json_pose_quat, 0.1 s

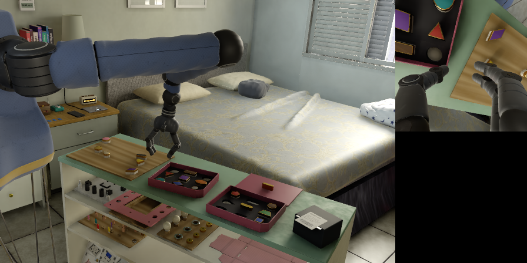R 710 -192 89, -6 14 -99, -35 92 15, 55, tips 0 -39 177, 15 38 178, -15 38 178. Base. Camera -597 -1172 798, 80 49 -35, 53 -84 5
{"arm": {"position": [0.710, -0.192, 0.089], "rotation": [0.018, 0.182, -0.980, -0.074], "gripper": 0.055, "thumb": [0.000, -0.039, 0.177], "index": [0.015, 0.038, 0.178], "middle": [-0.015, 0.038, 0.178]}, "base": [0.000, 0.000, 0.000]}

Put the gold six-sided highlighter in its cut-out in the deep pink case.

{"arm": {"position": [0.703, -0.128, 0.089], "rotation": [0.018, 0.228, -0.972, -0.058], "gripper": 0.054, "thumb": [0.000, -0.039, 0.176], "middle": [-0.015, 0.037, 0.178]}}
